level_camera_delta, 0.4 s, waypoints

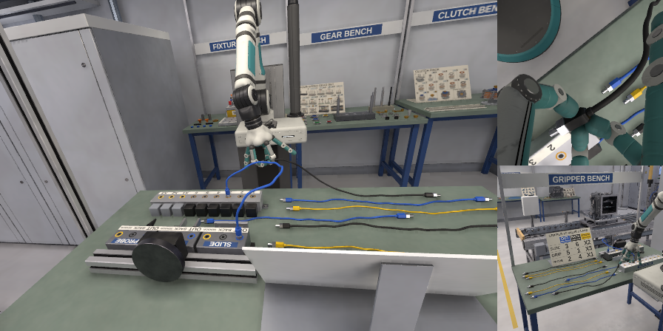R 35 345 773, 23 97 -3, -16 0 -99, 12, tips 0 -17 132, 100 -32 140, 8 11 131, -8 10 131, -91 -29 145. Base. Camera 473, -4 41 91, 99 11 0

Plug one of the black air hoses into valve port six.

R538543456499500499488t500511491i500499499m497492494r503492495l500500500 B500500500
